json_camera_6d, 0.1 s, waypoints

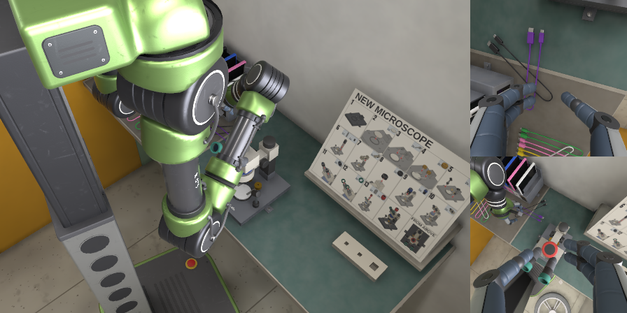R 24 -118 1216, 11 23 97, 98 14 -14, 47, tips 0 -33 145, 12 31 146, -12 31 146. L -94 -111 1584, 12 51 85, -65 69 -32, 38, tips 0 28 146, 12 -27 146, -12 -27 147. Base. Camera 1991, 0 -63 -78
{"right": {"position": [0.024, -0.118, 1.216], "rotation": [0.173, -0.961, 0.214, 0.979, 0.144, -0.145], "gripper": 0.047, "thumb": [0.000, -0.033, 0.145], "index": [0.012, 0.031, 0.146], "middle": [-0.012, 0.031, 0.146]}, "left": {"position": [-0.094, -0.111, 1.584], "rotation": [0.753, 0.511, -0.415, -0.646, 0.693, -0.319], "gripper": 0.038, "thumb": [0.000, 0.028, 0.146], "index": [0.012, -0.027, 0.146], "middle": [-0.012, -0.027, 0.147]}, "base": [0.000, 0.000, 0.000]}

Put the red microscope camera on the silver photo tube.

{"done": true}
